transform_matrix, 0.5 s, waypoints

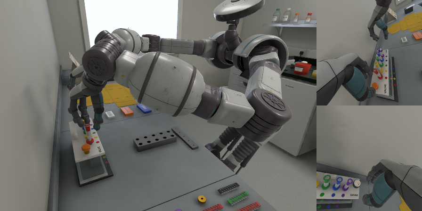R 902 168 241, 2 -1 -100, 100 -9 2, 48, tips 21 24 153, 34 92 155, 10 93 155. L 839 437 239, 1 0 -100, -77 63 -1, 38, tips 22 -29 153, 34 -87 155, 9 -88 154. Base. Camera 704 1021 544, -15 -90 -40, -99 16 1
right matrix: 0.088 0.996 0.017 0.902 0.996 -0.088 -0.012 0.168 -0.010 0.018 -1.000 0.241; gripper: 0.048; thumb: 0.021 0.024 0.153; index: 0.034 0.092 0.155; middle: 0.010 0.093 0.155
left matrix: -0.634 -0.773 0.010 0.839 -0.774 0.634 -0.003 0.437 -0.004 -0.010 -1.000 0.239; gripper: 0.038; thumb: 0.022 -0.029 0.153; index: 0.034 -0.087 0.155; middle: 0.009 -0.088 0.154
base: 0.000 0.000 0.000

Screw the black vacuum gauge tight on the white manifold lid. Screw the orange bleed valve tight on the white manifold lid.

right matrix: -0.249 0.968 0.000 0.818 0.968 0.249 -0.005 0.110 -0.005 -0.001 -1.000 0.278; index: 0.034 0.093 0.155
left matrix: -0.355 -0.935 0.007 0.735 -0.935 0.355 -0.010 0.442 0.007 -0.010 -1.000 0.271
base: -0.001 0.000 0.000
